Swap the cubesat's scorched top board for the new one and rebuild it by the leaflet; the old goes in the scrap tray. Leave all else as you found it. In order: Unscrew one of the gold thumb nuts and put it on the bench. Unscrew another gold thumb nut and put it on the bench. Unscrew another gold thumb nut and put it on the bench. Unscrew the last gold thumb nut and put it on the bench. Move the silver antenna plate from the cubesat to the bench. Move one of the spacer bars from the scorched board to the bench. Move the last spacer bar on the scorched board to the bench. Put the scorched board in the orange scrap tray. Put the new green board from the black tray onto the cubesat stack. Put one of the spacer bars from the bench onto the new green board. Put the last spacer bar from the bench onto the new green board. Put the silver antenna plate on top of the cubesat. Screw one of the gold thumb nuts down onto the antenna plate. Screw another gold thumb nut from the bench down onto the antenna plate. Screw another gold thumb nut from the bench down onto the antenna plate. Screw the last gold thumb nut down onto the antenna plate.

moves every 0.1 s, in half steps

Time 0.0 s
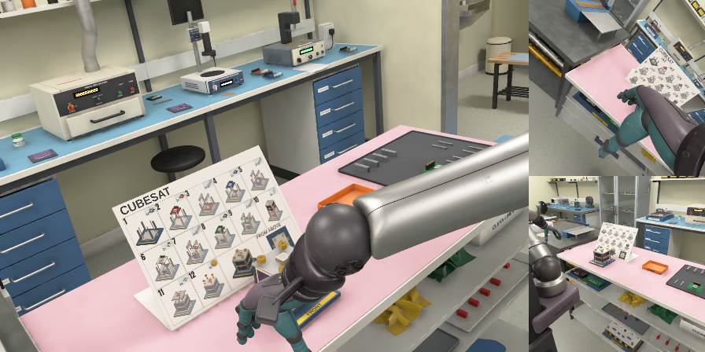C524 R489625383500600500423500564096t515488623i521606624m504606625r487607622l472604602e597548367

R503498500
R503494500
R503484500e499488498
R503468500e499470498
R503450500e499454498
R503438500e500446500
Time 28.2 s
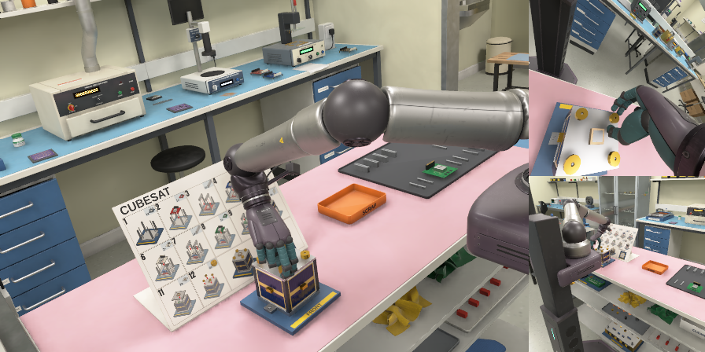C524 R491648467500600500527500404028t515525624i524568625m506568625r490541566l479539559e530559432

R504498499500644500500
R504496499500644500500
R506496501500644500500t501500501
R506496501501642502500e534442439
R504498499501642502500
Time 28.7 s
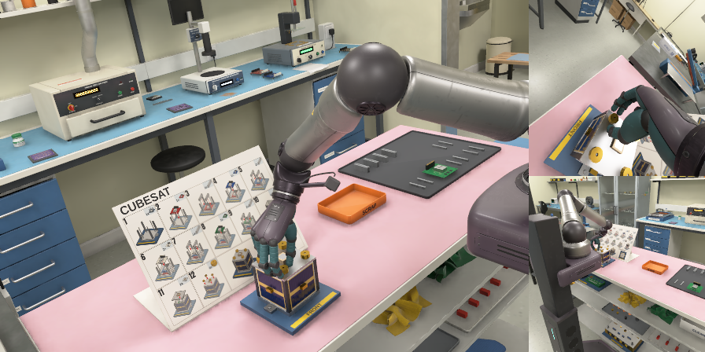C524 R491648467501600499429500429027t515526625i524568625m506568625r490540566l479539559e535545426

R504498499501642502500e544454409
R504498499501644502500
R507498500503642500500e556464401
R507498500502640499500
R506498498502636499500
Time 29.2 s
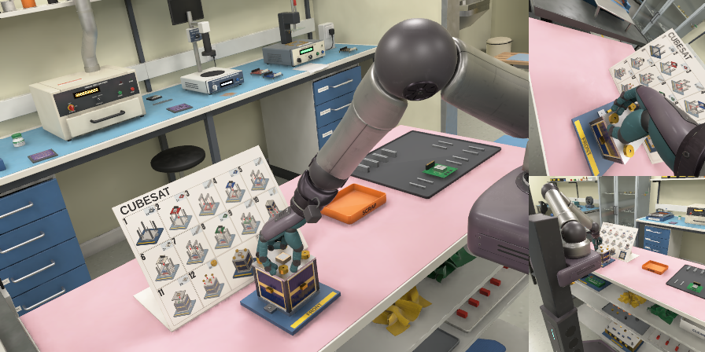C524 R491648466500600499404501527027t515526625i524568625m507568625r490540566l479539559e546536408

R504498499503618500500
R503496498503596500500
R502496499503580500500
R500496500503576500500
R500496500503592500500
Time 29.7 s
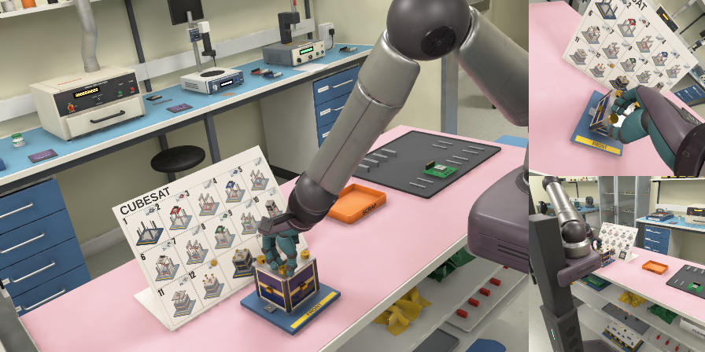C524 R491648467499600500444500583027t515526625i524568625m507568625r490540566l479539559e551525413

R502498499502614499500e477508550
R503498498499632498500
R504500499498640497500
R504500499498642497500
R503500498499642498500
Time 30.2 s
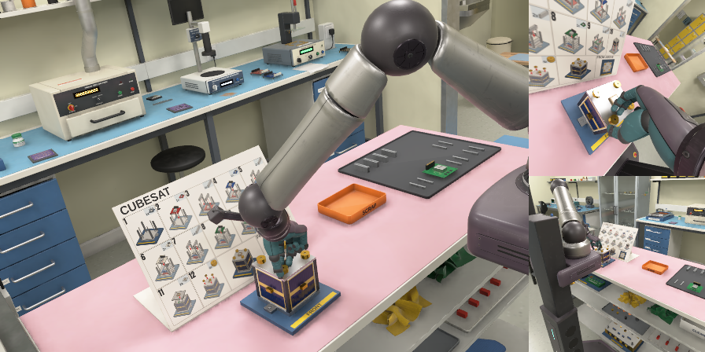C524 R491648467499600500538500592027t515526625i524568625m507568625r490540566l479539559e544531421

R503500498499642498500
R503500500499636498500
R501498502499598498500
R501498502499552498500
R503498500
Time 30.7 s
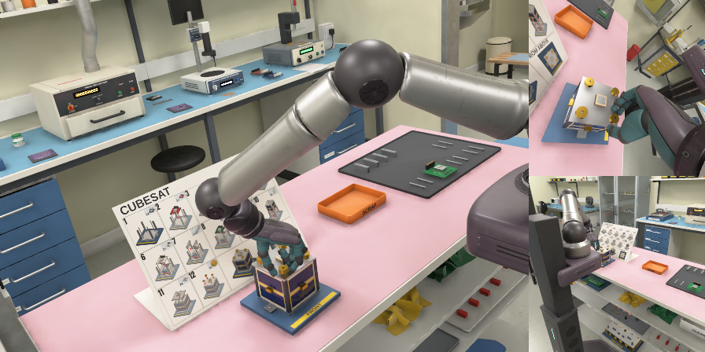C524 R491648466500600500590500543027t515526625i524568625m507568625r490540566l479539559e535544430

R503498500500504500500
hold
hold
Rt500506500i500496500m500495500
R503500500500498500500
